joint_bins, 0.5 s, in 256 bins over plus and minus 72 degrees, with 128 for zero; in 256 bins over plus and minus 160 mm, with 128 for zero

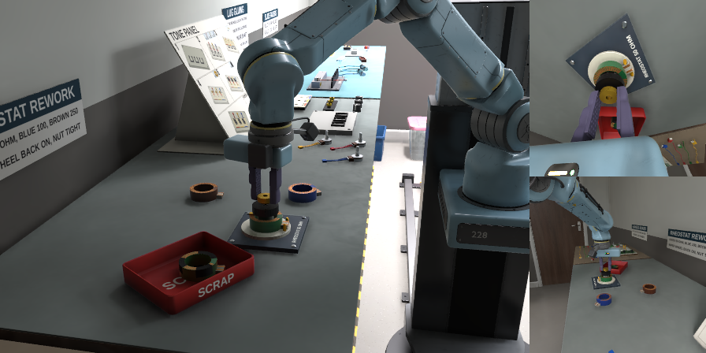R joints 54 43 17 74 -35 77 -38, 495 -423 70, 0 0 -100, 32 95 0, 24. Torso joints 429. Camera 1278 -254 405, -91 -21 -35, -22 98 -2

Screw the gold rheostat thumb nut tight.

116 130 106 121 142 131 223 57 128
